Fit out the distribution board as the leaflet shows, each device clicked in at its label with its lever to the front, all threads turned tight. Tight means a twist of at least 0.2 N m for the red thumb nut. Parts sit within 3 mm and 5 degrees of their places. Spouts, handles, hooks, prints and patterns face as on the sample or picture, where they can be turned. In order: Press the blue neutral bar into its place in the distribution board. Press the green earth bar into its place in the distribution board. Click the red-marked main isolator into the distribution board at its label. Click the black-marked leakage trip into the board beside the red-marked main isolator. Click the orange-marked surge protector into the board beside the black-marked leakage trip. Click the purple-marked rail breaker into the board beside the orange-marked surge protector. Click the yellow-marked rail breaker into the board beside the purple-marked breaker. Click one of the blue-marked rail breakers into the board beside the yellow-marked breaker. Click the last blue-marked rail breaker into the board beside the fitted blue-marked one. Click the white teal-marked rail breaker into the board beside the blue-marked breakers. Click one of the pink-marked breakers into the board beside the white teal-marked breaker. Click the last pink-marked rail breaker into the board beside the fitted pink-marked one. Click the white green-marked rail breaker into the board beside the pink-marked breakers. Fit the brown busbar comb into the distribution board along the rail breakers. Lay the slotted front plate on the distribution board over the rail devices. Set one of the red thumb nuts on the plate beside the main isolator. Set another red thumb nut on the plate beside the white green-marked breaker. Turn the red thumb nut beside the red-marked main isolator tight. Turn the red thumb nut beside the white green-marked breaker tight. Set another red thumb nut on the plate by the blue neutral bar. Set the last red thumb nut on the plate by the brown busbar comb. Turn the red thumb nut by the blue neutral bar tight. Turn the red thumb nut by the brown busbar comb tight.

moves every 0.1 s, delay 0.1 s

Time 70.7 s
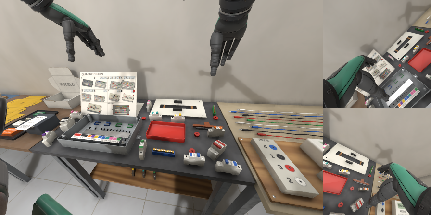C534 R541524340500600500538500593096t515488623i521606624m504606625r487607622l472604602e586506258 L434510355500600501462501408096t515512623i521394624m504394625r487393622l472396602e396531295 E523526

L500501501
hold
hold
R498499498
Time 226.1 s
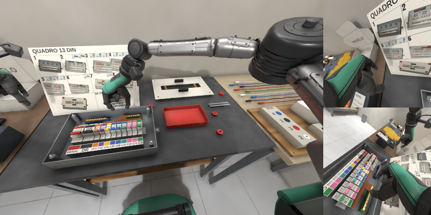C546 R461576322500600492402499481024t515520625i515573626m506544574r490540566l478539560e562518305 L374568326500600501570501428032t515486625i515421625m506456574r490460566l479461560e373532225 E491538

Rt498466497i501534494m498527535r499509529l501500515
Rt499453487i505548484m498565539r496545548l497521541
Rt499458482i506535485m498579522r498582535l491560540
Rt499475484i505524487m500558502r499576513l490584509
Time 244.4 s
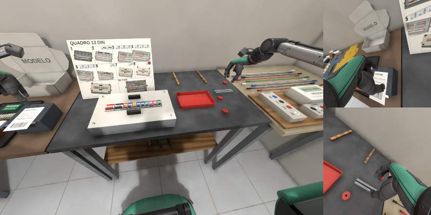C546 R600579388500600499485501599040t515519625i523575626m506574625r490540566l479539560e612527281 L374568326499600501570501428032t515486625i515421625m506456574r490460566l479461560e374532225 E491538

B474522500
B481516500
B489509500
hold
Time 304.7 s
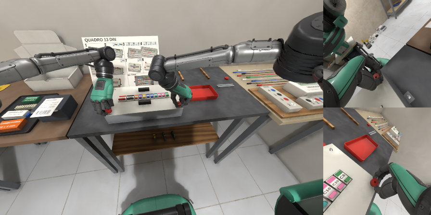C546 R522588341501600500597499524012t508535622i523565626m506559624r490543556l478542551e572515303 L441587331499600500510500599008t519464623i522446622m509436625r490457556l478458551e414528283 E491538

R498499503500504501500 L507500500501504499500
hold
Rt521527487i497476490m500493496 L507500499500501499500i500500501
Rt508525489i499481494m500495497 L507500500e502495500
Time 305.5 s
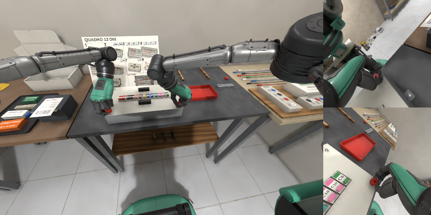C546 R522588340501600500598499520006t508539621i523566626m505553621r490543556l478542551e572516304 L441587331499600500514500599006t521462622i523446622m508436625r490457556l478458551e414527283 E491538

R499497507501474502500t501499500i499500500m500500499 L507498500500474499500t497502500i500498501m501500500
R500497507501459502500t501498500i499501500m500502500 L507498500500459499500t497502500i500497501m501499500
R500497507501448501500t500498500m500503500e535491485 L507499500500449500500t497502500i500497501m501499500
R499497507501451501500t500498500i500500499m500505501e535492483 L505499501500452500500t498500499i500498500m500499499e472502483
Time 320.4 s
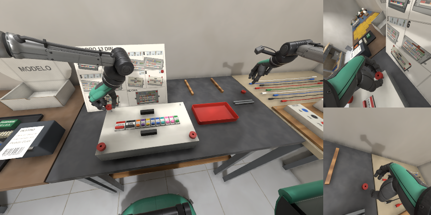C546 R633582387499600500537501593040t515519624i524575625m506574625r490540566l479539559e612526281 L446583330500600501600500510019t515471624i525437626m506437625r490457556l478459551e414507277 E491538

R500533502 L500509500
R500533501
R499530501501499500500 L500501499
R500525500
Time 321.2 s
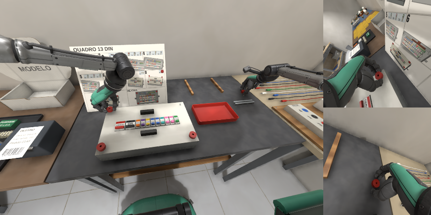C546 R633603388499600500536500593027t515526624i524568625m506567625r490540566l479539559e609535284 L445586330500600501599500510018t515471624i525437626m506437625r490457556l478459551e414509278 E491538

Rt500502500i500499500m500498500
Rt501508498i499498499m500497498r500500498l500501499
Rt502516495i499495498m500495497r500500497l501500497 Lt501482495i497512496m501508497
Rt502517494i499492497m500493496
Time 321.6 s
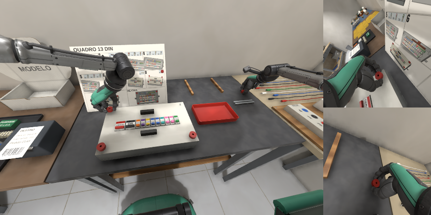C546 R633603388499600500536500593020t516529624i524565625m506564625r490540564l479539558e609535284 L445586330500600501599500510018t515471624i525437626m506437625r490457556l478459551e414509278 E491538

Rt501517494i499490497m499490496r500500497l501501497
Rt500516495r500500497l501501497
hold
Rm500491497r500500497l500500498
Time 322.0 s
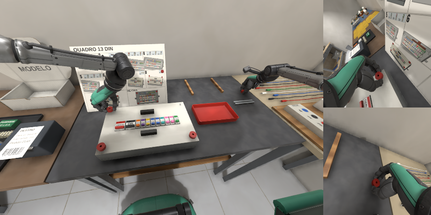C546 R633603388499600500536500593019t516530624i524564625m506563625r490540561l479540555e609535284 L445586330500600501599500510019t515471624i524437626m507437625r490457556l478459551e414509278 E491538

hold
R500498500r500501497l500500498
R500492500
R499483500e502490498
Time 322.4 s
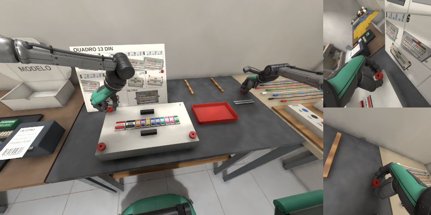C546 R633602388499600500536500593019t515530624i524564625m506563625r491540558l479540553e609535284 L445586330500600501599500511019t515471624i524437626m507437625r490457556l478459551e414509278 E491538

R499469499r499501499l500501499e504484495
R497459498500497500500
R487461494500487500500
R475470490500474500500r500501499l500501499
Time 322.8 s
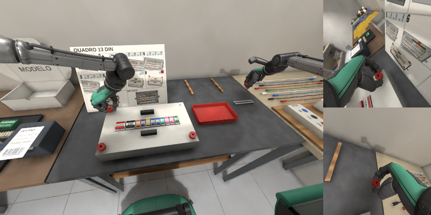C546 R632589388499600501532500595019t515530624i524564625m506563625r490541557l479541552e611530282 L445586330500600501599500511019t515471624i524437626m507437625r490457556l478459551e414509278 E491538

R463483485500461500500 L501501500
R454495481500452500500
R450500479500447500500
R449500479500445500500e498504504
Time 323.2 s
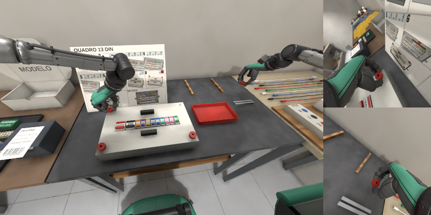C546 R615583381500600500473500596019t515530624i524564625m506563625r490542556l478542551e617529275 L445586331500600500599500511019t515471624i524437626m507437625r490457556l478459551e415509279 E491538

R448500479500445500500e492501512
R447500479499445501500e485501520
R447499479499445501500e480501525
R448501478499445501500e476501528
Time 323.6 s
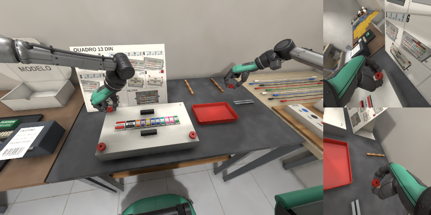C546 R590582370500600501408500538019t515530624i524564625m506563625r490542556l478542551e612531281 L445586331500600500599500510019t515471624i524437626m507437625r490457556l478459551e415509278 E491538

R448501478499446500500e473500530
R448500479499446500500e470501528
R447500479499446500500e467500527
R447501479499445500500e463499527
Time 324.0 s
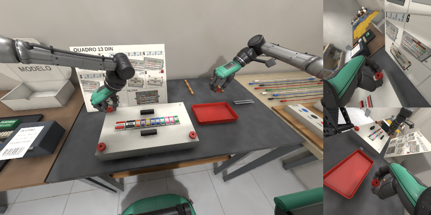C546 R571582362500600501405501470019t515530624i524564625m506563625r490542556l478542551e604530289 L445586330499600500599500510019t515471624i524437626m507437625r490457556l478459551e415509278 E491538

R447500479499445500500e461498525
R448501479499446500500e462498521
R448501478499446500500e461497520
R448500479499446499500e461495515
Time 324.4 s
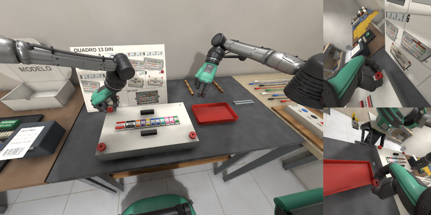C546 R549582353499600501456501410019t515530624i524564625m506563625r490542556l478542551e589529299 L445586331500600500599500511019t515471624i524437626m507437625r490457556l478459551e415509278 E491538

R449499480499448499500e460492513
R453500481499452499500e463486508
R465500485499463500500e471486505
R477499490500475500500e481491503
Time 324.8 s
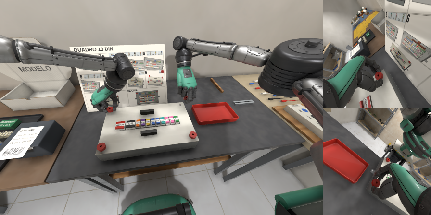C546 R529582344500600501528500404019t515530624i524564625m506563625r490542556l478542551e572526305 L446586331500600500599500510019t515471624i524437626m507437625r490457556l478459551e415509278 E491538

R489500495500488500500e490494501
Re497498500 Lt502481494m499507497
R500500500500500501500
hold
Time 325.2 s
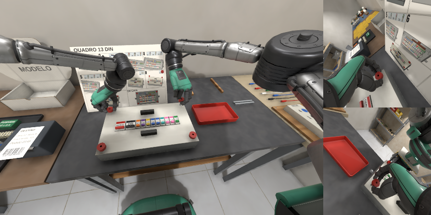C546 R524582342500600500544500410019t515530624i524564625m506563625r490542556l478542551e567523306 L445586331500600500599500510019t515471624i524437626m507437625r490457556l478459551e415509278 E491538

hold
hold
R499505500
R499510500500500501500t499517495r500501500
R499511500
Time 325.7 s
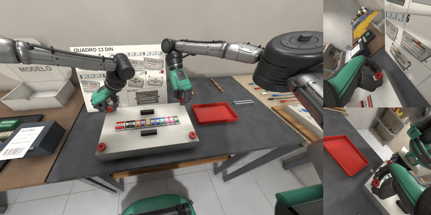C546 R524583343500600501543501410019t515530624i524564625m506563625r490542556l478542551e567523306 L445586331500600501599500510019t515471624i524437626m506437625r490457556l478459551e415509279 E491538

R500509500501500500500
hold
hold
hold
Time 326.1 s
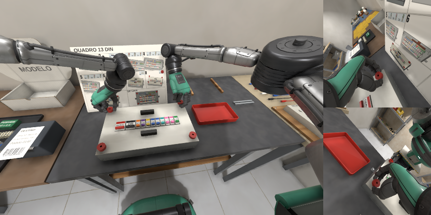C546 R524586343499600501544502410019t513530624i524563625m506563625r490543556l478542551e567525306 L445586331500600501599500510019t515471624i524437626m506437625r490457556l478459551e415509279 E491538

hold
Rt502517495
hold
hold
R500502500499514500500 L500501500499514500500t502482494
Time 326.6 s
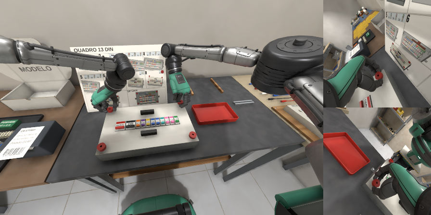C546 R524586343499600501544502410019t514530624i524563625m506563625r490543556l478542551e567525306 L445586331500600501599500510019t515471624i524437626m506437625r490457556l478459551e415509279 E491538

R500502500498529499500t502516495i498493498m500492497e506504499 L500501500499529499500t502483495i498511496
R501502500499544499500 L500501500500544499500e477489481
R501502501500554500500t502515496 L500501500500554499500t501484495
R500501500500559501500e542503488 L500501500500559500500i498511497m500506498e462496467
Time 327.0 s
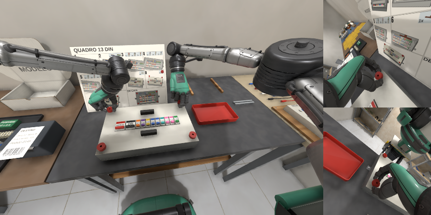C546 R524587342501600500507500400019t514530624i523564625m506564625r490543556l478542551e571526305 L445586331500600500596500473019t516471624i524437625m506438625r490457556l478459551e409507274 E491538

R500500500500561501500i499492498 L501501500500561500500e455510463
R500499501500561501500m500493497 L501501500500560499500
R500499501500560501500e550496472 L501501499500558499500e459527460
R500499501500558501500 L501501499500554499500
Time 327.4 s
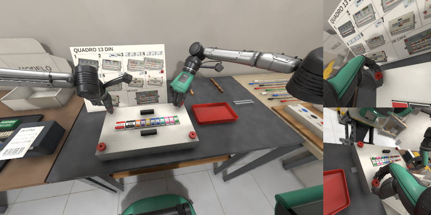C546 R524587342501600500421501439019t515530624i523564625m506563625r490543556l478542551e595526295 L446586331500600499531499405019t516471624i524437626m506437625r490457556l478459551e388512255 E491538

R501499501500554502500e539492469 L500501499500550499500
R501499501501549502500 L500501499500546499500
R500499501501544501500 L501501499500542499500
R500498501500541500500 L501501499501539499500
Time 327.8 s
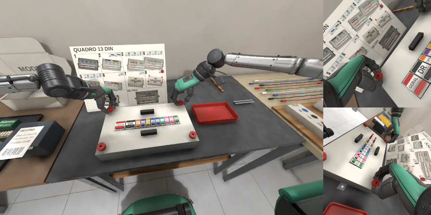C546 R524587342500600500401500511019t515530624i524564625m506563625r490543556l478542551e608522284 L446586331499600499461499408019t516471624i524437626m506437625r490457556l478459551e381518247 E491538

R500498501500538501500e507483487 L501501499501537498500e497522501
R500499501500537501500e504486491 L501501499500537499500
R500499500500536500500e504498495 L500501499499538499500
R500499500500536500500e501508501 L501501499499539499500
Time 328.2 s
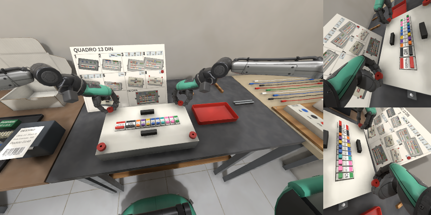C546 R525587342500600499418500557019t515529624i523564625m506563625r490543556l478542551e611518280 L446586331499600501423500436019t515471624i524437626m506437625r490457556l478459551e381524248 E491538

R500499501500540500500e498513506 L501501499500543499500e507505512
R500498501500546500500 L501501499500550499500e520513534
R500498501501552500500 L501501499499556500500
R500499501501555499500 L500501499499559500500
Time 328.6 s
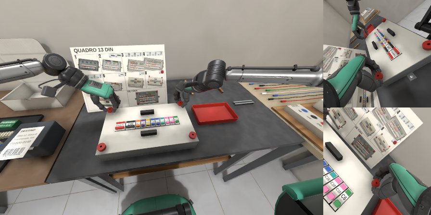C546 R524587342499600499473500596019t514529624i523564625m506563625r490543556l478542551e607521285 L445586331500600501400500505019t515472624i523438626m506438625r490457556l478459551e389530263 E491538

R501498501500558499500 L500500499500560500500e540503541
R501498501500559499500 L500500499500560500500e544495539
R501498501500560499500e448493529 L500500500500560501500
R501498500500561499500e450496524 L500500500500560501500t500484495i498509497m500505498
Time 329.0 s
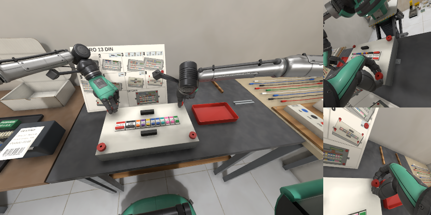C546 R524587342499600500545500589019t514529624i523563625m506563625r490543556l478542551e594519295 L446586331501600501432500573019t516472624i523438626m506438625r490457556l478459551e402530275 E491538

R501498500500555499500e457496517 L501500500499554501500
R501498500499544499500e464490510 L501500500499544501500
R501497499499529499500t501508498i500497499m500497499e475486504 L500500500500529501500t500492498i499505498m500502499
R501497499500514500500t501500500i500501500m500499500 L500500500501513501500t500501500i500501500m500501500
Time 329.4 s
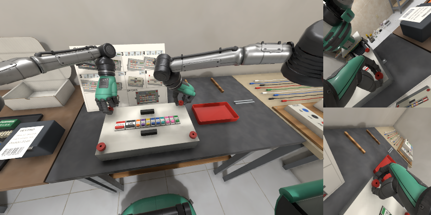C547 R524587342500600501595500532019t514529624i523563625m506563625r490543556l478542551e576516302 L446586330501600499503501600019t516471624i523437626m506438625r490457556l478459551e415528283 E491538

R501498500500504500500t500499500m500501500 Li501500500m500499500
Rt500499500i500502500m500502500 Lt500502500i500499500m500499500
Rt500499500i500502500m500503500 L500500500t499502500i500499500m500498500
Rt500498500i500503500m500503500 Lt499503500i499498500m500497500
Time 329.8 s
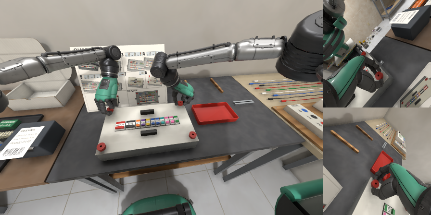C546 R525587342500600501598499520023t513526625i523564625m506564625r490543556l478542551e573514303 L445586331500600500515500599022t516473624i524435626m506437625r490457556l478459551e416528284 E491538

Rt501495500i500506500m500506500r500499502l500499503 Lt499505500i500492499m500493500r500501504l500500502
Rt501496499r500498506 Lt499503500l500501503
Rt501498500r500499505l501498506 Li500495500r500502507l501502506
Rt501500500r500499503l500499504 Li500499500
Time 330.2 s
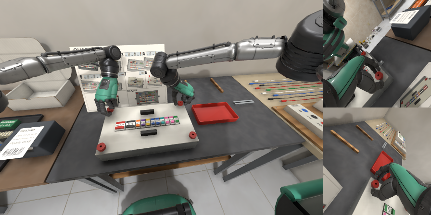C546 R525586342501600501598499520033t514522625i524570625m506570625r490542558l478541553e573514302 L445586331500600500514500599033t515478624i523429625m506431625r490458559l478459553e416528283 E491538

Rr500500502l500500502 Li500501500m500499500r500499503l500500503
Rr500500502l500500502 Lr500500502l500500502
Rr500500502 Lr500500502l500500502
Rr500500502 Lr500501503l501501502
Rr500500502l500500502 Lr500501501
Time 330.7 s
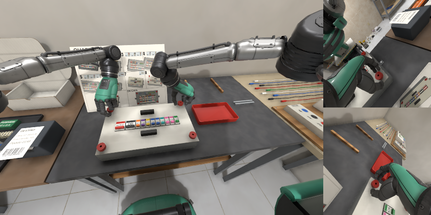C546 R525587342500600501598499521034t515522625i524571625m506571625r490541563l478539558e573514302 L445586331500600500514500599034t515478624i523428625m506429625r490459565l478461559e416528283 E491538

R499499499500493500500t500499500i500502500m500502500 L500500500500493500500t500501500i500499500m500498500r500501501
R499499499500480500500r500499501 L499499500500480500500e495501499
R500499500500465500500r500499501 L499499500500465500500m500499500
R500498500500451500500l501500500e533490485 L499498499500451500500e476502488
